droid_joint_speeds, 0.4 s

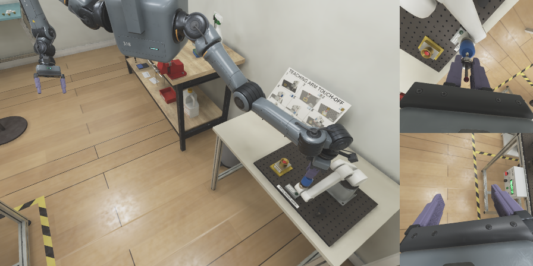R joints -9 128 -73 133 38 9 -142, 276 -445 1090, 61 34 -72, 76 -51 40, 94. L joints 35 47 33 41 59 -102 148, 325 806 1043, 0 0 -100, 99 -16 0, 21. Torso joints 557. Base. Camera 886 517 1752, -65 -19 -74, -31 95 2

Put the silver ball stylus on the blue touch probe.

[0.00, 0.01, 0.00, 0.00, 0.00, 0.01, 0.00, 0.00, 0.19, 0.03, 0.06, -0.25, -0.08, 0.20, 0.01, 0.92, -0.003, 0.000, 0.000, 0.000]
